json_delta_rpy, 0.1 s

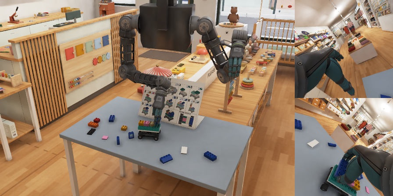R 383 47 126, 14 -11 -98, 99 9 13, 57, tips 15 12 124, 24 85 126, 7 85 125, -10 43 56. L 449 437 466, 34 -1 -94, -94 0 -34, 96, tips 15 12 123, 21 -106 124, 4 -106 125, -13 -107 122. Base. Camera 1817 449 959, -86 -28 -42, -30 95 -2

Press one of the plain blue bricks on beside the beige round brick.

{"right": {"position": {"x": -0.6, "y": -0.7, "z": -2.4}, "grip": 0.45}}
